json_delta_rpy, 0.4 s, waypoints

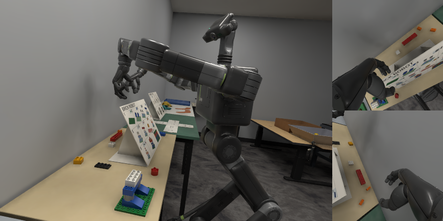R 462 -438 311, -1 1 -100, 92 39 -1, 49, tips 15 15 124, 24 79 125, 6 79 125, -10 40 66, -21 39 59. L 441 -66 317, -55 11 -83, -81 16 56, 41, tips 15 -18 124, 24 -75 126, 7 -75 125, -10 -40 66, -22 -39 60. Base. Camera 341 780 390, -11 -98 -16, -99 9 10

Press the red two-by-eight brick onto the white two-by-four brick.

{"right": {"position": {"x": -0.6, "y": 0.4, "z": 0.5}, "rotation": {"roll": 0.0, "pitch": -0.1, "yaw": 0.0}, "thumb": {"thumb_x": 0.0, "thumb_y": 0.3, "thumb_z": 0.0}, "ring": {"ring_x": 0.0, "ring_y": 0.0, "ring_z": 0.2}, "little": {"little_x": -0.4, "little_y": 0.0, "little_z": -0.7}}, "left": {"position": {"x": 9.0, "y": -66.7, "z": -28.2}, "rotation": {"roll": 1.5, "pitch": 7.2, "yaw": -0.9}, "thumb": {"thumb_x": 0.3, "thumb_y": 0.5, "thumb_z": 0.0}, "ring": {"ring_x": 0.0, "ring_y": -0.1, "ring_z": 0.0}, "little": {"little_x": 0.2, "little_y": 0.1, "little_z": 0.0}}, "base": {"forward": 0.0, "left": 0.1, "turn_left": 0.0}}
